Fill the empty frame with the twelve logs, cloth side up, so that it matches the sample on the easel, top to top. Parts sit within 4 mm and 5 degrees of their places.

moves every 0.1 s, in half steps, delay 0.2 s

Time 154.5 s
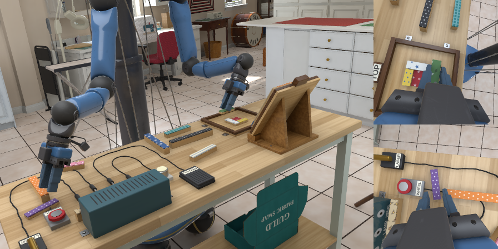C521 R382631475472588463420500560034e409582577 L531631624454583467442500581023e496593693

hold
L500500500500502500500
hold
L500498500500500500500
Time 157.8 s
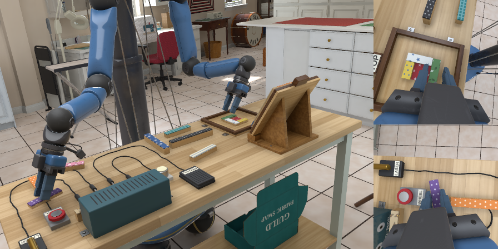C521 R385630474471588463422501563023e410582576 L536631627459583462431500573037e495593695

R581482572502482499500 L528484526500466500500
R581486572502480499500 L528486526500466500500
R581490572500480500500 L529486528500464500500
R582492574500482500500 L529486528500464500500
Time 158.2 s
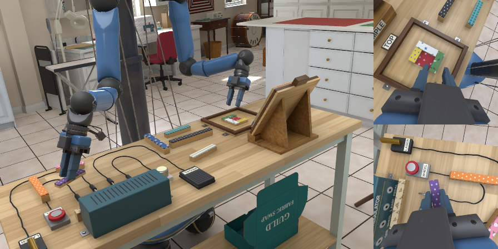C521 R400626488476588460415501553023e415589593 L541627632469583453416500555037e490594698

R584492573500482500500 L527486529500466500500
R584494573502480499500 L530488530500466500500
R584496573502480499500 L530488530500464500500
R582496574500480500500 L532488529500464500500
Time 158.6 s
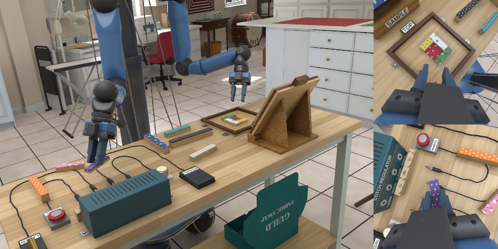C521 R418624504481588456409501541023e417593608 L548624638483583446405500531037e486594701

R582496574500480500500 L530490530500466500500
R585498574500480500500 L530490530500466500500
R585500574502480499500 L531490532500466500500
R584500573502482499500 L531490532499464498500
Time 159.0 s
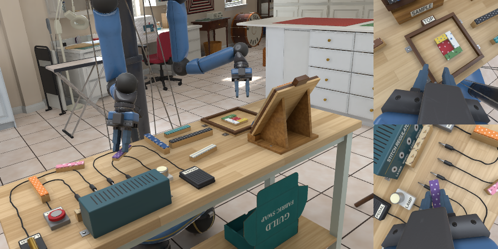C521 R436623520488588454404500527023e415594620 L555622645497583444400500504037e482594702

R584500573500482500500 L531490532499464498500
R583500575500480500500 L531492532500466500500
R585500574502480499500 L531494532500466500500
R585502574502480499500 L530494534500464500500
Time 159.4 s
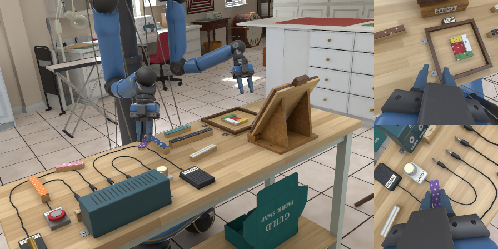C521 R457622538495588452401500511023e411593625 L563620652515582445403500474037e479593702

R585502574502480499500 L530494534500466500500
R585502574502480499500 L529496533499470498500
R585504574500480500500 L527500529500474500500
R585504574500480500500 L520504524500484500500
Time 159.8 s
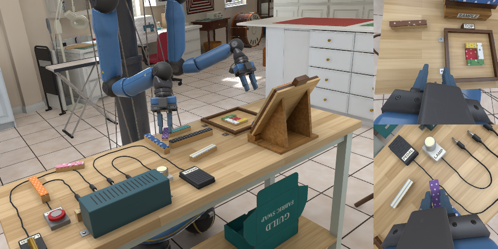C521 R473622552501588453400500498023e410593623 L569619659527582449412500453037e477593702

R585504574502480499500 L513506514500494500500
R585504574502480499500 L505504506
R586506576502480499500
R586506576502480499500
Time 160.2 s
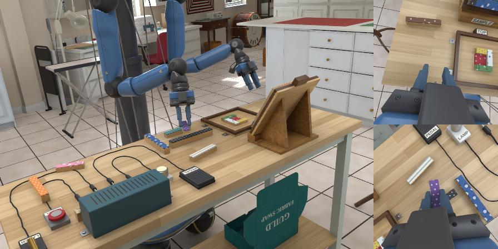C521 R493623570508588453402500482023e415594620 L573620663532582452417500444037e478593702

R586506576502480499500 L500500500
R586506576500480500500
R583506575500482500500
R583508575502482499500
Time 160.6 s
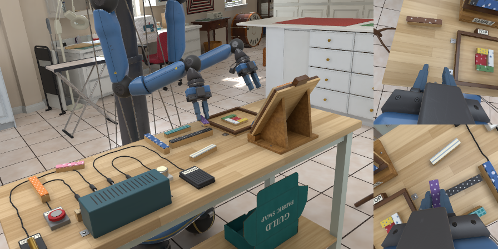C521 R512624586515588455405499468023e426593619 L572620663532582452417500444037e478593702

R584508577502480499500
R584508577502480499500
R583510575502480499500
R582512574500480500500
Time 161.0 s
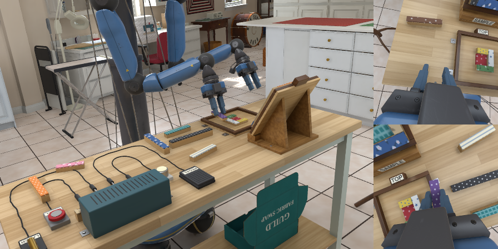C521 R528626601520588457410499456023e439590622 L573620663532582452417500444037e478593702

R580514573499482498500
R572516565501486497500
R557516554502492499500
R537516535
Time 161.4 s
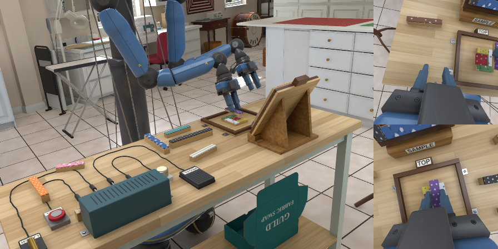C521 R547629618526588460417500444023e453585627 L573620663532582452417500444037e478593702

R519512517
R507506505
R501502502
hold
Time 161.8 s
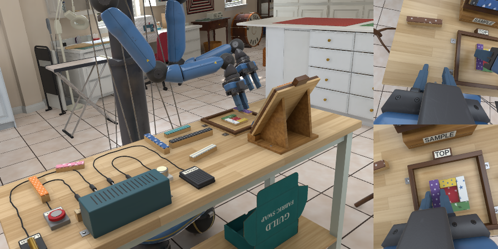C521 R553632623527588461418500443023e459582629 L573620663532582452417500444037e478593702

hold
hold
R499510498500498500500
R501522497
